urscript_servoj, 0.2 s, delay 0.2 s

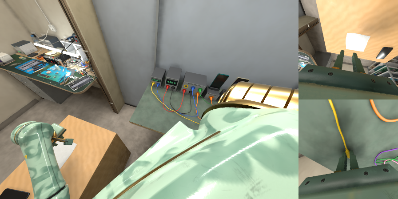R joints -19 -1 70 103 35 -113 127, -43 -563 15, -36 -15 -92, 37 -93 1, 10. L joints 21 -2 -11 100 29 -122 78, 502 208 143, 36 19 -91, -48 88 -1, 26. Torso joints 431. Base. Head -40 52. Camera 95 -48 661, 47 -40 -78, -64 -77 0
servoj([-0.3326, -0.0247, 1.2213, 1.7890, 0.6042, -1.9783, 2.2116]) # right
rq_move(231) # right
servoj([0.3733, -0.0408, -0.1942, 1.7438, 0.4996, -2.1364, 1.3677]) # left
rq_move(195) # left
set_torso([0.431])
set_base([0.000, 0.000, 0.0000])
set_head([-0.6984, 0.9018])

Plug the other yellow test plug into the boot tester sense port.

servoj([-0.3459, -0.0316, 1.2357, 1.8566, 0.6500, -2.0372, 2.1979]) # right
rq_move(255) # right
servoj([0.3737, -0.0419, -0.1921, 1.7468, 0.5010, -2.1402, 1.3672]) # left
set_torso([0.430])
set_base([0.000, 0.000, 0.0001])
